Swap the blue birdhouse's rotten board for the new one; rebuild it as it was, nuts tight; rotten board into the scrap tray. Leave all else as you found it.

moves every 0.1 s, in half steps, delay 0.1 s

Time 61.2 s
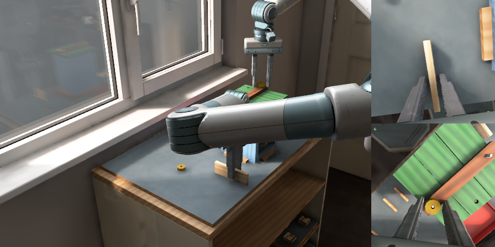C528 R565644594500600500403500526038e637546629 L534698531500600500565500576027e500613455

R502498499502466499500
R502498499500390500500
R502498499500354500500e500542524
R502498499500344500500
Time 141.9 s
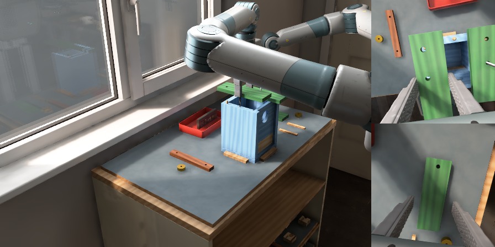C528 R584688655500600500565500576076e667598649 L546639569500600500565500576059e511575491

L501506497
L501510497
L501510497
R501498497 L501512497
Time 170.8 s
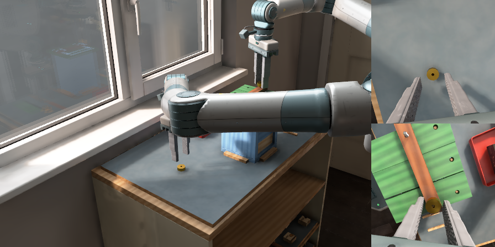C528 R565643595500600500463500593038e637576640 L489689549500600500565500576047e501607465

hold
hold
R501498497500546500480
R501498497500594500500
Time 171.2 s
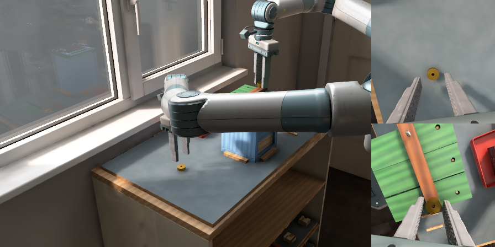C528 R565643595500600500467500594029e637576640 L489689549500600500565500576047e501607465

R501498497500632500500
R501498497500648500500e498484496
R501498497500652500500
R502498499500654500500
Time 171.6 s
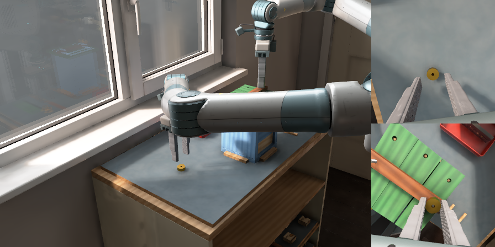C528 R565643595500600500541500591029e637574640 L489689549500600500565500576047e501607465

R502498499500652500500e497478493
R502498499500654500500
R502498499500654500500
R502498499500654500500e497480493
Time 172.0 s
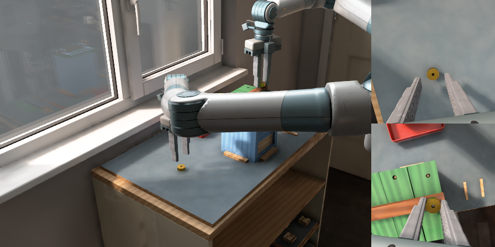C528 R565643595500600500596500529029e637570639 L489689549500600500565500576047e501607465

R502498499500654500500
R502498499500654500500e495474489
R502498499500654500500
R502498499500652500500
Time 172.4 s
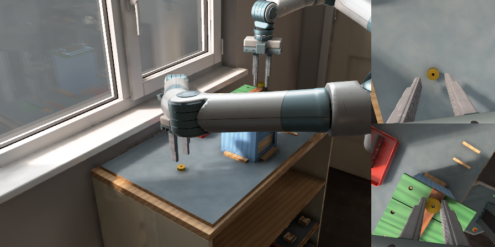C528 R565643595500600500585500447029e638566638 L489689549500600500565500576047e501607465

R502498499500652500500e498474490
R502498499500654500500
R502498499500654500500
R504498498500654500500e497472488
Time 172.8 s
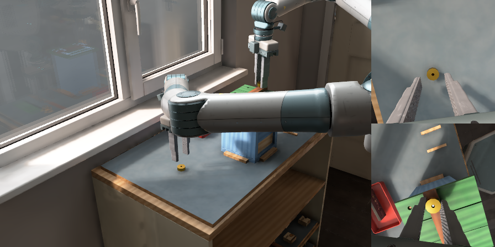C528 R565643595500600500516500401029e638562637 L489689549500600500565500576047e501607465

R504498498500654500500
R504498498500654500500
R504498498500654500500e495468485
R504498498500654500500
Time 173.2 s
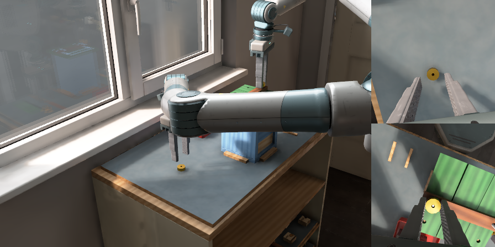C528 R565643595500600500436500423029e638557635 L489689549500600500565500576047e501607465

R503498496500654500500
R503498496500654500500e496466482
R503498496500646500500
R501498497500570500500
